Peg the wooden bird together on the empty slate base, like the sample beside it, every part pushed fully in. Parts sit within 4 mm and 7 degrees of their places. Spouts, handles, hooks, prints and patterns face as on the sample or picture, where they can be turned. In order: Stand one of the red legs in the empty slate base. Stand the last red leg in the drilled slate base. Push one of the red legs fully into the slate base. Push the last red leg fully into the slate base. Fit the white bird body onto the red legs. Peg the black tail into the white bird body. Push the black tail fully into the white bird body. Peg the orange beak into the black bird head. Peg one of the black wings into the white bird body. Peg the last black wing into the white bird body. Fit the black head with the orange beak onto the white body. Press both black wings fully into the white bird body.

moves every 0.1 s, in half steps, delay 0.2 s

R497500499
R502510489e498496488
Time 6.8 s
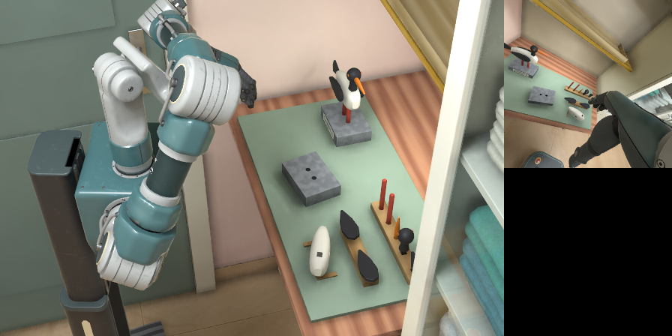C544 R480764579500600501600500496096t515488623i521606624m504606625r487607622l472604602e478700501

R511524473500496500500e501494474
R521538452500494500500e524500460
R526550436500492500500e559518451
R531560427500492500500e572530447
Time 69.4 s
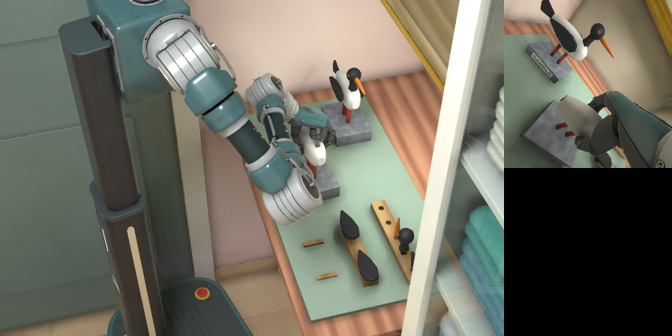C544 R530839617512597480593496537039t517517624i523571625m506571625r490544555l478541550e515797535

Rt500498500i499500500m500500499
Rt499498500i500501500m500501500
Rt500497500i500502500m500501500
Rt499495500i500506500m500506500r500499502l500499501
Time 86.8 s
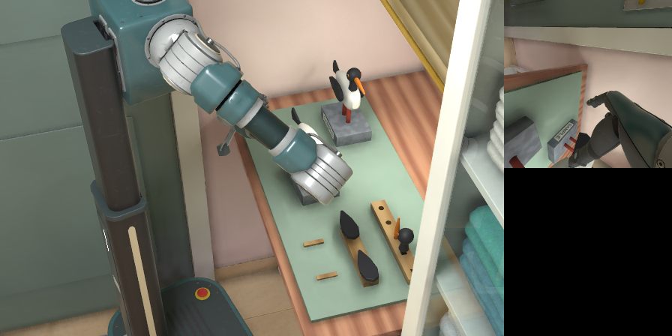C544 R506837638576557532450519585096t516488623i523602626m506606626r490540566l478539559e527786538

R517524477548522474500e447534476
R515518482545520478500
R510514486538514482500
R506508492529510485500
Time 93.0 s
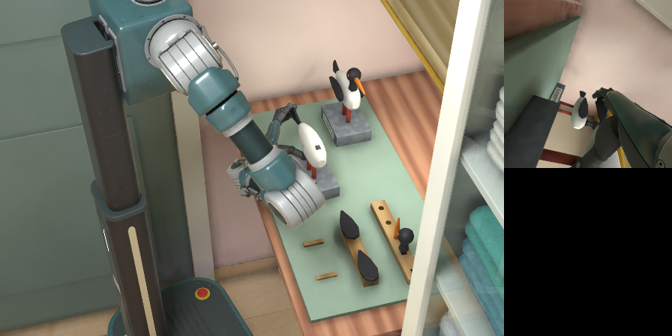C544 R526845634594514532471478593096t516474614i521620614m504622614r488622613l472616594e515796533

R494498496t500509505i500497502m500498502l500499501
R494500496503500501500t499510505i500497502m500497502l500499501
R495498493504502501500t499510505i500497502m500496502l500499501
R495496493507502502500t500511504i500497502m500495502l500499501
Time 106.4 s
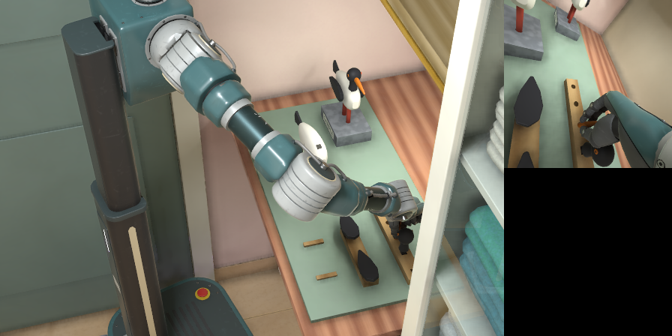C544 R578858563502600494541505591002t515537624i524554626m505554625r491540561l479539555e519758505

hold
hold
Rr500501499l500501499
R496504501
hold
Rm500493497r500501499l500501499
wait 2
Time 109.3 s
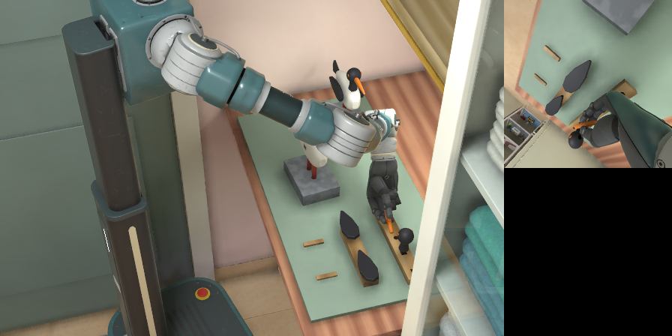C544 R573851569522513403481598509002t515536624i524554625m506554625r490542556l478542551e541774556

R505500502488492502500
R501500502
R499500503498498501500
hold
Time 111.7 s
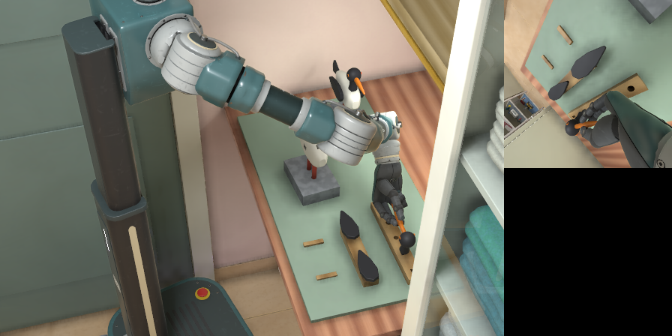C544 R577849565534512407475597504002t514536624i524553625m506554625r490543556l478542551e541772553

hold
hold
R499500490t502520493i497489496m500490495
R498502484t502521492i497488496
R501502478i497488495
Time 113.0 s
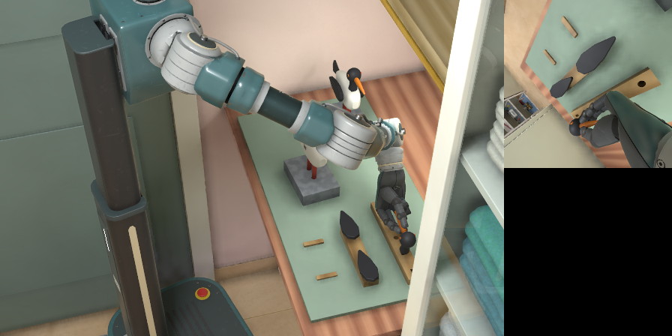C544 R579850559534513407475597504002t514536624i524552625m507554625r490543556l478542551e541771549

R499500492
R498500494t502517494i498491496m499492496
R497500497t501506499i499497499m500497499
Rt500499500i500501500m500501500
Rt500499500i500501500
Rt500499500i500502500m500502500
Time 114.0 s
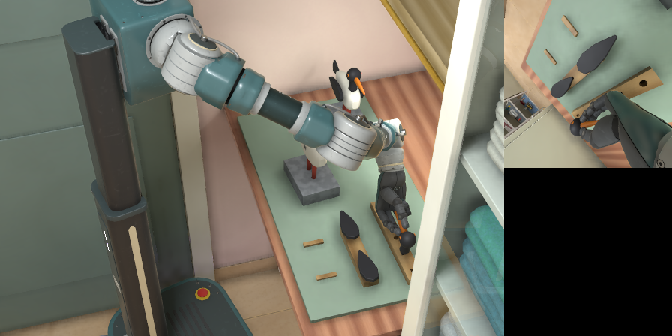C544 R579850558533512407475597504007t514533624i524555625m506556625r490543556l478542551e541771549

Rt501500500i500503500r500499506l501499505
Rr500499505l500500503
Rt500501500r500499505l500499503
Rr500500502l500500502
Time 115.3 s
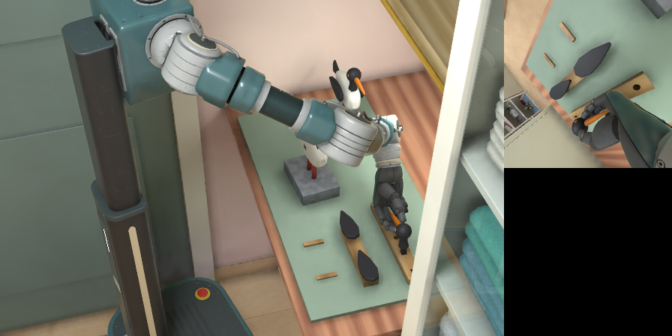C544 R577849564533512407475597504020t515530624i524564625m506565625r490540566l478539560e541771552

R485494535
hold
hold
hold
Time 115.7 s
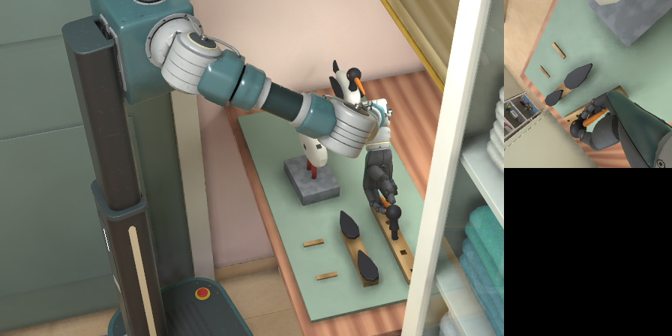C544 R573848576534512407475597504020t515529624i524564625m506564625r490540566l478539560e541773560

hold
Rt500503500i500497500m500497500
Rt500505500i500495500m500495500
R496498501t500505500i500495500m500495500
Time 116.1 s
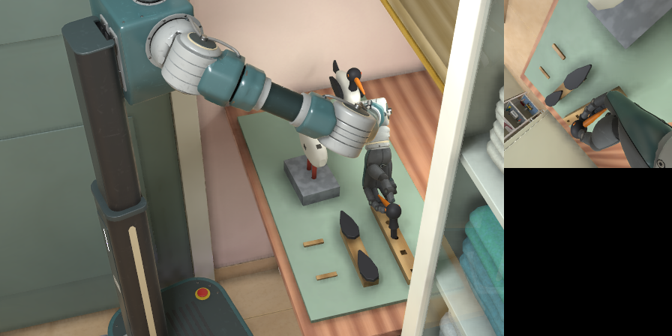C544 R573848576533512407475597504020t515529624i524564625m506564625r490540566l478539560e541773560

Rt500505500i500495500m500495500
Rt500504500i500495500m500495500
Ri500494500m500499500
Rt500499500i500494500m500500499
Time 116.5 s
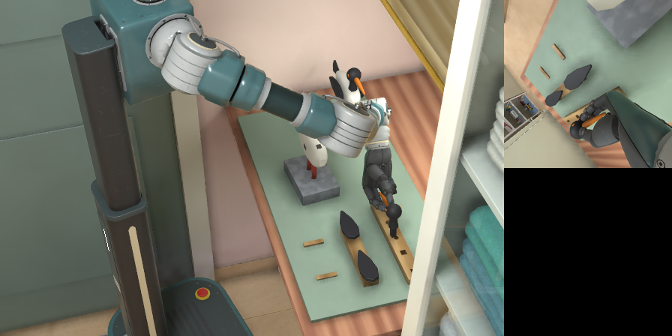C544 R573848576533512407475597504009t515534625i524558626m506559626r490540566l478539560e541773560

Rt500503499i499499500m500497499
Rt500508498i499499499m500494498r500500498l501501499
Rt501511497i499498498m499494498r500500497l501501497
Rm499494498
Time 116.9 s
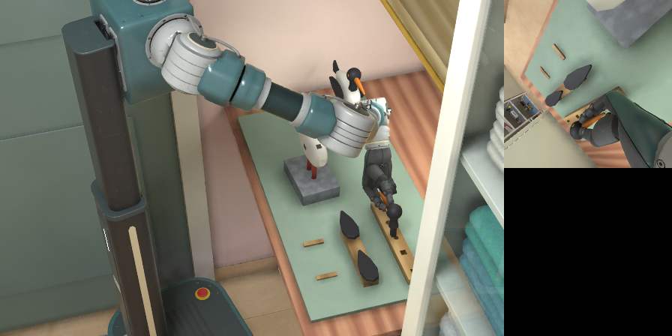C544 R573848576533512407475597504006t515534625i524553626m507558626r490540566l478539560e541773560

Ri499497499r500500497l500500497
Rr500500497
Rr500500497l500500498
Rt500509497r500500497l501501498
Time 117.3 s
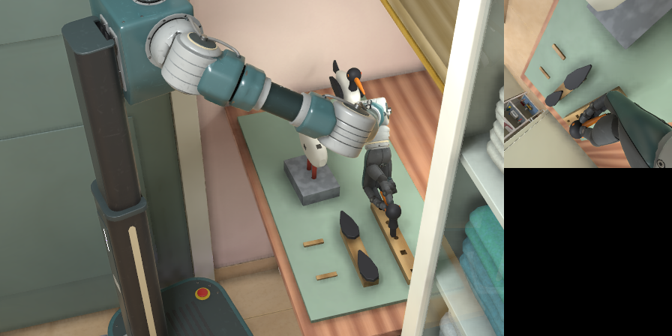C544 R572848576533512407475597504004t515536625i524553625m506557626r490540563l479540557e541773560

hold
R498496501t500512496i499496498m500493496r499501498l500501498
R498492501t500513496m500492496r499501498l500500498
R498486501l500500498
R496484501r500501498l500501498
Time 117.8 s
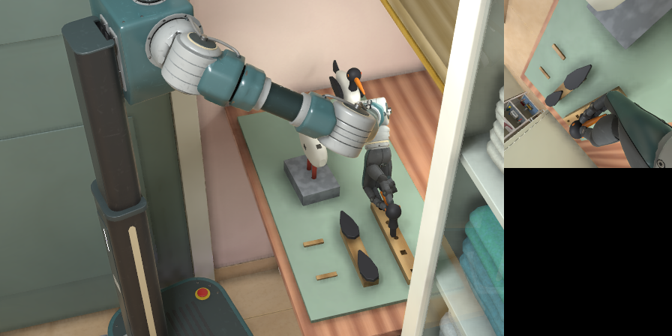C544 R573848576533512407475597504004t515536624i523553625m506557626r490540559l479541553e541773560

R496482501
R498486501
R498490501r500502499
hold
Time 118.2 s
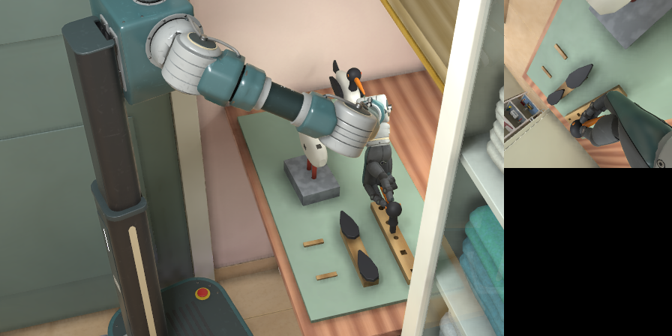C544 R573845576533512407475597504003t515537624i523553625m506557626r490541556l478542551e542772559

hold
hold
R506498470503502503500
R517500441506502504500
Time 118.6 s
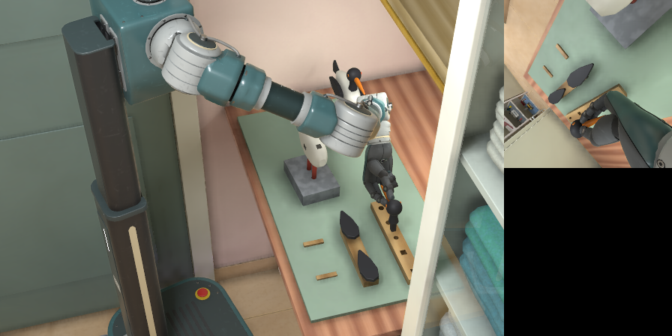C544 R573844576533512407475597504003t515537624i523553625m506557626r490543556l478542551e542771558

R522500426508502506500t500514496
R520502438508500506500t500513496e498480454
R513500459
R506498476503500501500
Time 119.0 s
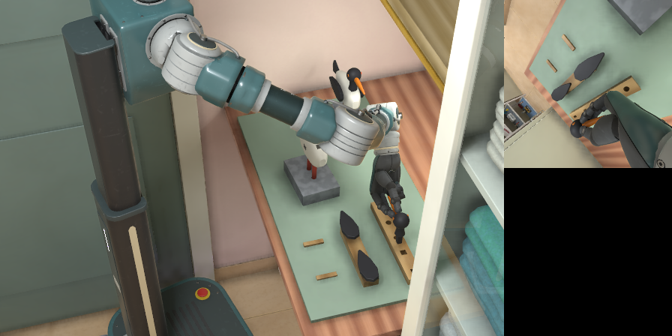C544 R576844565532517407472596508003t515537625i523553625m506557626r490543556l478542551e542769550

R501498491
R501498496
hold
hold
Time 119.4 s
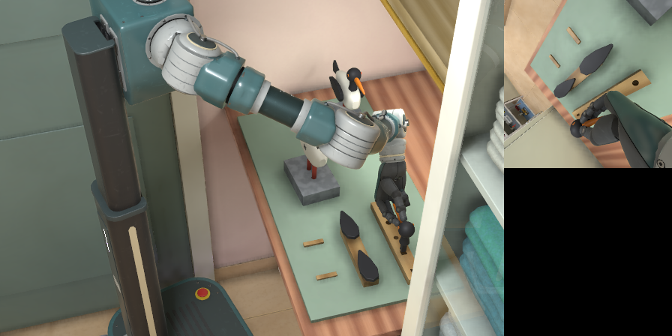C544 R578845561532520407471595510003t515537625i523553625m506557626r490543556l478542551e542767546

hold
Rt499513495i500497499
hold
hold
hold
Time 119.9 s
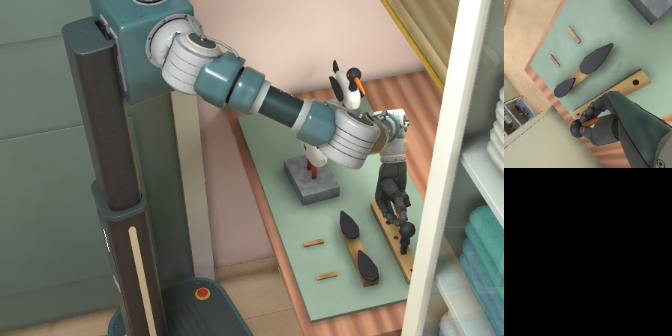C544 R578845560532520407471595510003t515537625i523553625m506557626r490543556l478542551e542767546

R496500501
R496506501
R498510501
R498510501
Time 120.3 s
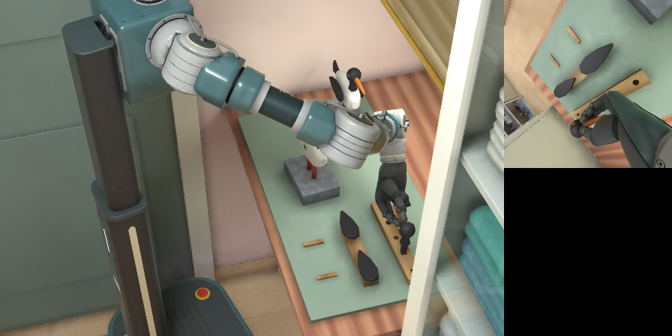C544 R578845560532520407471595510003t515537624i524553625m506557626r490543556l478542551e542767546

R498510501
R496510501
R496510501
R496510501
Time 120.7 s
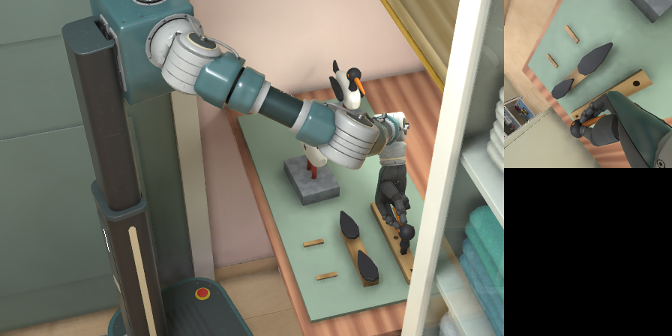C544 R578847560532520407471595510003t515537624i524553625m506557626r490543556l478542551e541768547

R498510501
R498510501
R498508501
hold
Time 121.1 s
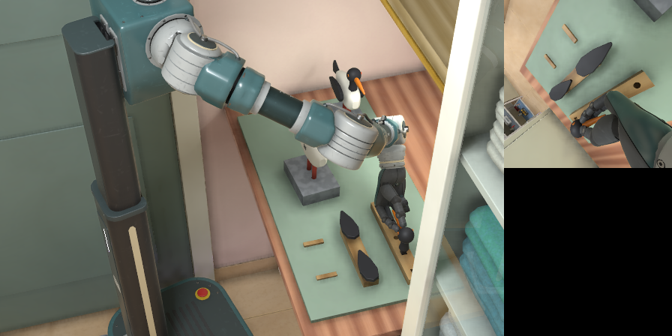C544 R578850560532519407471595510003t515537624i524553625m506557626r490543556l478542551e541769548

hold
hold
Rt499506498i500499500m500496498
Rt500501500i500500501m500499500
Rt500499500i500501500m500501500
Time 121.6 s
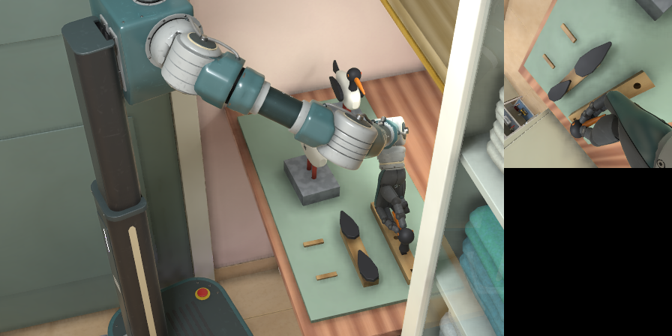C544 R578850560532519407471595510003t515537624i524553625m507557626r490543556l478542551e541770548

Rt500499500i500502500m500502500
Rt500499499i500503499m500503499
Rt500498500i500503500m500503500
Rt500492500i500510500m500507500r500498504l500499503
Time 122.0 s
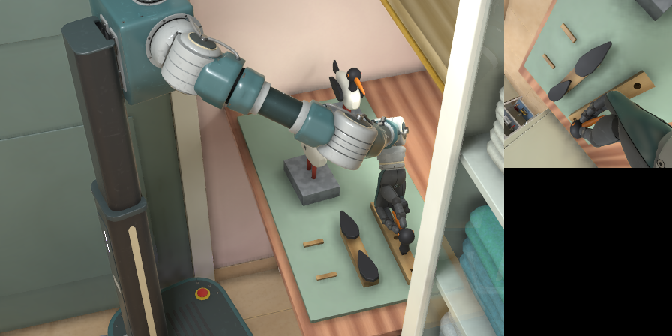C544 R578851560532519407471595510007t515534625i524554625m507559626r490543556l478542551e541770548

Rt500487500i500515501m500512500
Rt500486500i500516501m500513500r500498507l501498506
Rt500491500i500511500
Rr500500504l500500503
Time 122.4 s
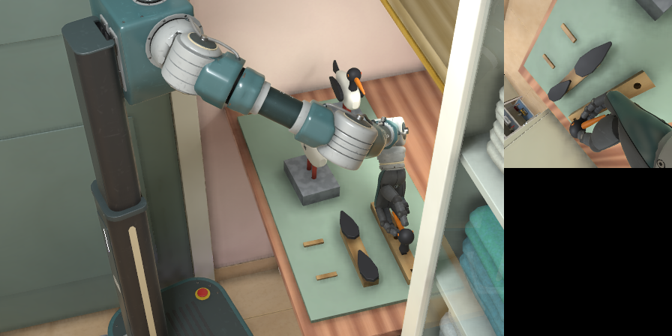C544 R578851560532519407471595510029t515524625i524567626m507569625r490541559l478541554e541770548

Rr500500502l500500502
Rr500500502l500500502
hold
Rr500500501
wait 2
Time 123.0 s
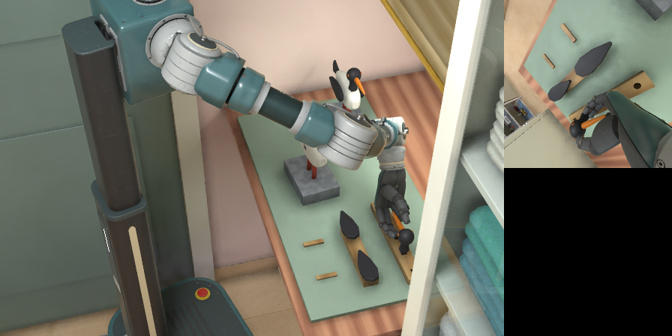C544 R578851560532519407471595510042t515518625i524575625m507575626r490541566l479540559e541770548

R490498520
R481496543
R473496567
R471496574498500501500
R475498566
R483498547
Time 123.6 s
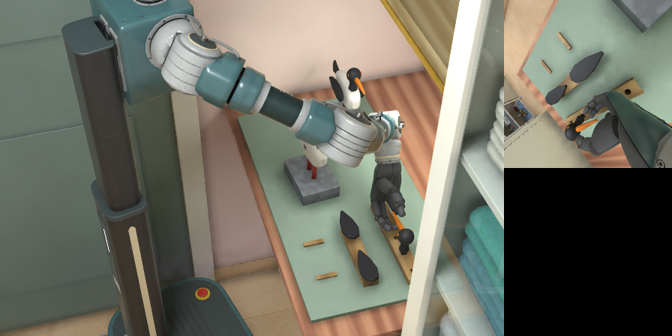C544 R576850568532520407471595510042t515518625i524575625m507575626r490541566l479540559e541771553

R489498523
hold
hold
hold
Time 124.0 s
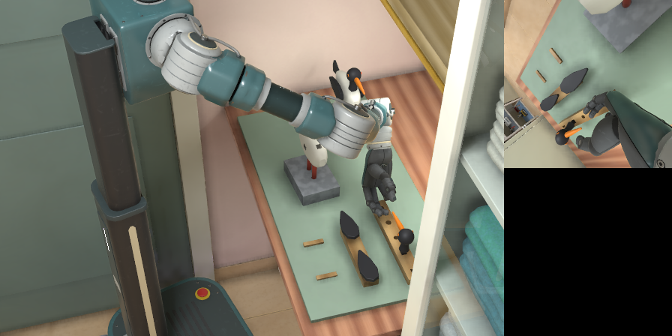C544 R572850578532519407470595509042t515518625i524575625m507575626r490541566l479540559e541774560

R491492499513508493500t500495500i500505500m500505500
R483486495527516486500t500494500i500506500m500506500e504476446
R478480487538524480500
R477480483541530477500t500498500
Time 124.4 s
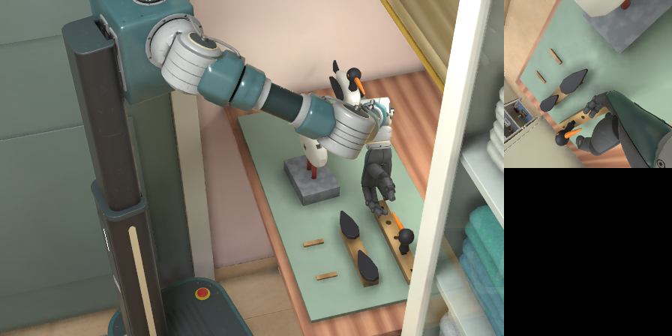C544 R572850578530521407472595512045t515517625i524577625m507577626r490541566l479540559e541773558

R478482480542534474500
R479486478542536474500
R480490473540536475500
R482492468539538478500
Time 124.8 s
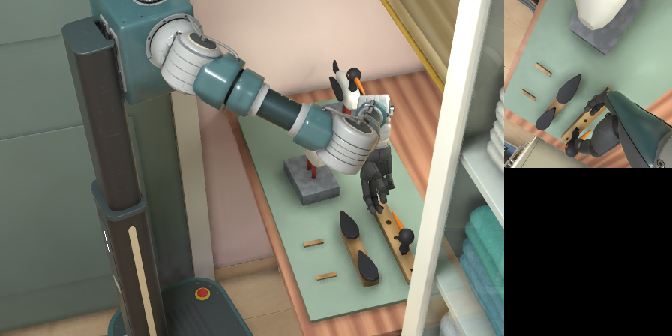C544 R567847575518543411492590542054t515512625i524581625m507581626r490541566l479540559e540767541

R485494463537540478500
R486496460536542476500
R488500460536542476500
R487502458534542477500
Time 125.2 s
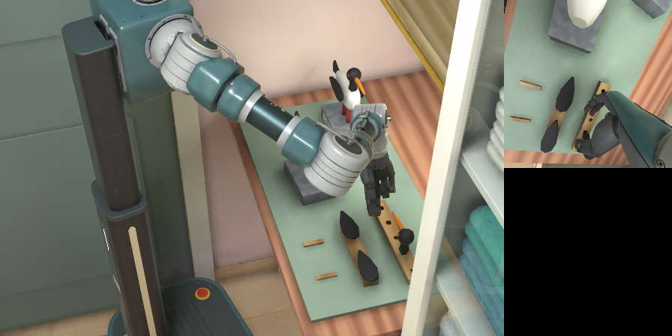C544 R564847569505564423520575563054t515512625i524581625m507581626r490541566l479540559e532762522

R488502455532544478500
R490504453532544478500
R491506450532544478500
R491508450532546478500
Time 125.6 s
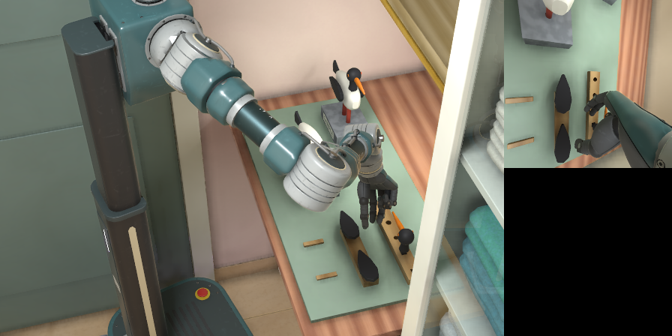C544 R561847561496581441551552568054t515512625i524581625m507581626r490541566l479540559e522755507

R492510448533546480500
R492510448533546480500
R491510446531548480500
R490512448529548481500
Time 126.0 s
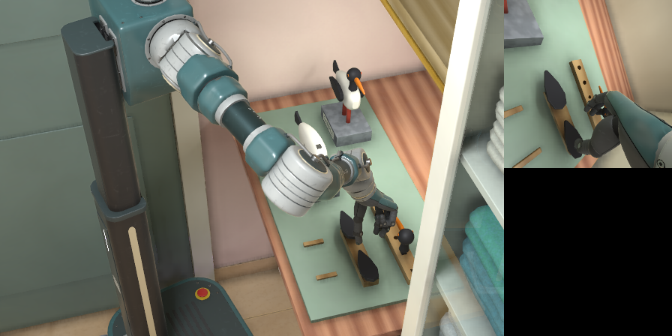C544 R560850552495593463577528557054t515512625i524581625m507581626r490541566l479540559e513747498

R491510457526540484500
R492508467521530488500
R496504478514520491500
R498504488507512495500
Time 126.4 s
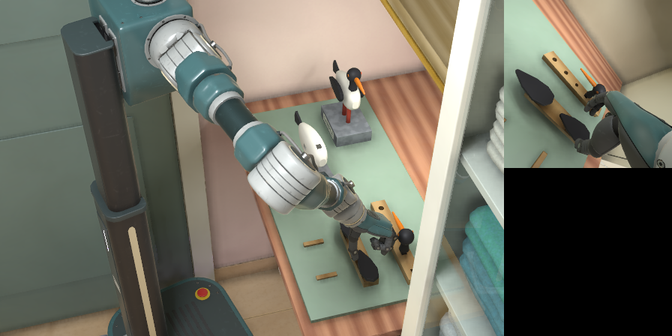C544 R559852542499599483594507534054t515512625i524581625m507581626r490541566l479540559e508741494

R498502494503506497500
R499500498502504499500
hold
hold
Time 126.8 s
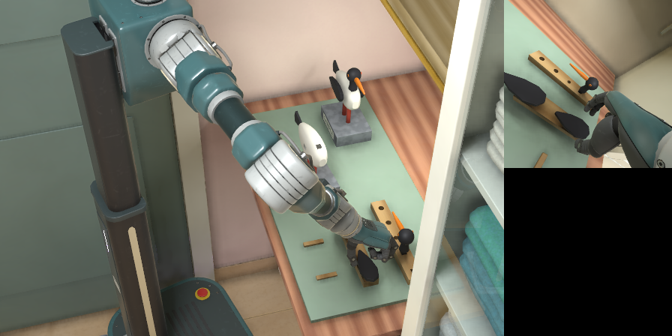C544 R558853539502600490597501525054t515512625i524581625m507581626r490541566l479540559e508740494

hold
R499504503
R500514500
R501528497499502498500
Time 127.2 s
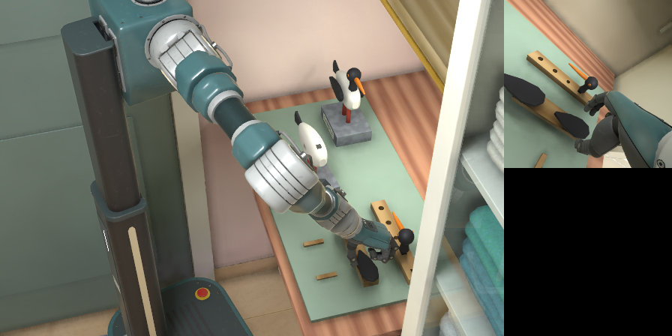C544 R559853539502600491597501525054t515512625i524581625m507581626r490541566l479540559e508740494

R501538497
R499534498
R497522499
R497510499
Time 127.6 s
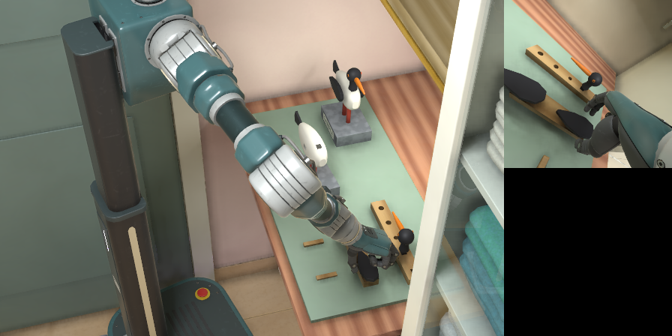C544 R559859538502600491597500524054t515512625i524581625m507581626r490541566l479540559e509743495

hold
hold
Rt500503500i500497500m500497500
Rt500506500i500495500m500494500
Ri500495500
